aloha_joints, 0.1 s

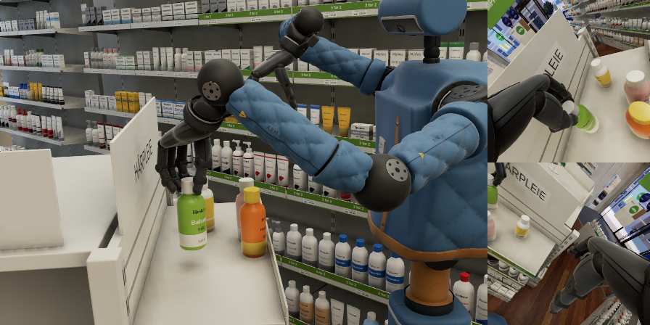R joints 118 21 -81 112 -97 99 -90, 414 -28 237, 0 0 -100, 100 0 0, 96, tips 17 -13 122, 29 106 123, 6 107 125, -18 107 121. L joints 71 42 -28 73 77 -94 -27, 589 346 157, 3 -3 -100, -70 71 -4, 20, tips 17 -28 124, 25 -66 125, 6 -64 125, -14 -59 121. Torso joints 504. Camera 503 1231 426, -1 -97 -26, -100 3 -5
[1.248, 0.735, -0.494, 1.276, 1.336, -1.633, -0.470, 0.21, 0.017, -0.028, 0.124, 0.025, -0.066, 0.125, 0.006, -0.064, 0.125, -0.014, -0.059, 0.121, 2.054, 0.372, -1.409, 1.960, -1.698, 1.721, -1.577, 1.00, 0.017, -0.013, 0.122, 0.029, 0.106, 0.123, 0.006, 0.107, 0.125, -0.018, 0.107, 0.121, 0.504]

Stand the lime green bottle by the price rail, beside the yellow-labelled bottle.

[1.269, 0.730, -0.497, 1.264, 1.335, -1.647, -0.468, 0.05, 0.018, -0.043, 0.120, 0.024, -0.058, 0.123, 0.006, -0.058, 0.123, -0.014, -0.059, 0.121, 2.054, 0.371, -1.409, 1.960, -1.698, 1.721, -1.577, 1.00, 0.017, -0.013, 0.122, 0.029, 0.106, 0.124, 0.006, 0.107, 0.125, -0.018, 0.107, 0.121, 0.504]
